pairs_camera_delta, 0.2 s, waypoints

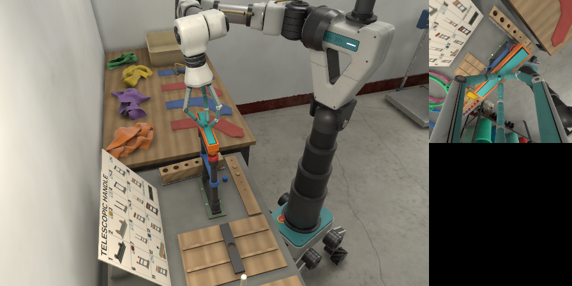R -24 -66 964, 14 77 62, 88 -38 29, 20, tips 0 -16 199, 14 8 199, -14 8 200. Base. Camera 951, -2 -76 -65

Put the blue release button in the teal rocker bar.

position x=+0 y=-1 z=-1 grip=+1 thumb thumb_x=+0 thumb_y=+0 thumb_z=+0 index index_x=+0 index_y=+0 index_z=+0 middle middle_x=+0 middle_y=+0 middle_z=+0
